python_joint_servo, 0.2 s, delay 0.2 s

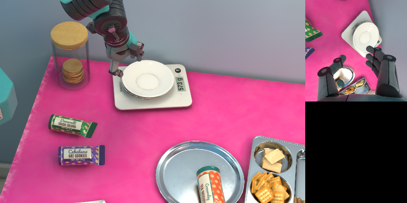R joints -53 34 110 -18 24 -47, 245 450 192, -12 31 -94, -32 89 34, 44, tips 0 -30 122, 19 29 123, 0 29 123, -19 29 123. Camera 987 -111 1090, -50 44 -74, 62 78 5
arm.servo_j([-0.928, 0.599, 1.915, -0.320, 0.421, -0.826])
arm.gripper.move(0.044)
arm.move_thumb(0.000, -0.030, 0.122)
arm.move_index(0.019, 0.029, 0.123)
arm.move_middle(0.000, 0.029, 0.123)
arm.move_ring(-0.019, 0.029, 0.123)

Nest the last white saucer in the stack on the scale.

finish()
